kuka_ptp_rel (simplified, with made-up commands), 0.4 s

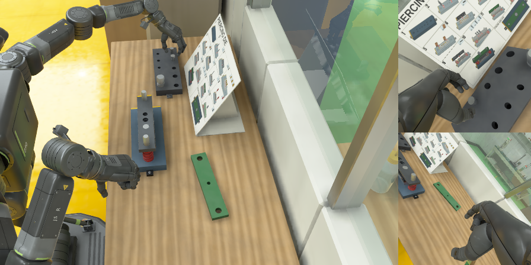R joints 89 69 -42 122 95 -96 28, 369 -268 321, -1 -1 -100, 91 42 -1, 49, tips 15 3 124, 15 90 125, 6 43 74, -10 40 66, -22 39 60. L joints 90 58 -100 30 132 -61 -61, 562 593 80, 0 0 -100, -92 39 0, 41, tips 15 -19 125, 23 -75 126, 6 -75 125, -10 -40 66, -21 -39 60. Torso joints 292. Base. Camera 476 -871 1163, 10 67 -74, 99 -13 1

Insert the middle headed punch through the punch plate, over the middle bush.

L: PTP_REL {A1 -3.15, A2 -0.60, A3 1.48, A4 -1.07, A5 1.00, A6 1.40, A7 -1.44}
L: GRIP(21.1)
L: SET_thumb({thumb_x 0.1, thumb_y -8.0, thumb_z 0.0})
L: SET_index({index_x 0.0, index_y 9.1, index_z 0.1})
L: SET_middle({middle_x 1.0, middle_y 6.6, middle_z 0.0})
